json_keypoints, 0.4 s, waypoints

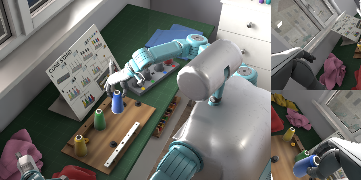R 545 -46 947, 1 1 -100, 86 51 1, 33, tips 16 23 124, 24 70 125, 7 71 125. L 515 459 996, 34 -14 -93, -88 31 -36, 96, tips 15 12 123, 21 -106 124, 4 -106 125. Base. Camera -173 812 2034, 43 -59 -69, -81 -59 0
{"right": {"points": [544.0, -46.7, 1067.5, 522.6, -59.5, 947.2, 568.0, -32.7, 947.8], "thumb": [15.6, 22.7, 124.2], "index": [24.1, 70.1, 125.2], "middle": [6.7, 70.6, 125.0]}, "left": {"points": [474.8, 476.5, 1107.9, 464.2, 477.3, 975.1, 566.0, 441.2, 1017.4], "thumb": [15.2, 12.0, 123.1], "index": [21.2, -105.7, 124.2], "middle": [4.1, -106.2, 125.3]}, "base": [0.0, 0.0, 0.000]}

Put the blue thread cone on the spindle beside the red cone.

{"right": {"points": [550.7, -193.7, 1087.8, 533.1, -198.4, 967.6, 569.8, -188.8, 967.9], "thumb": [16.6, 39.1, 120.2], "index": [23.0, 62.0, 123.3], "middle": [6.3, 61.4, 122.2]}, "left": {"points": [475.0, 476.4, 1107.8, 464.3, 477.3, 975.0, 566.2, 441.2, 1017.2]}}
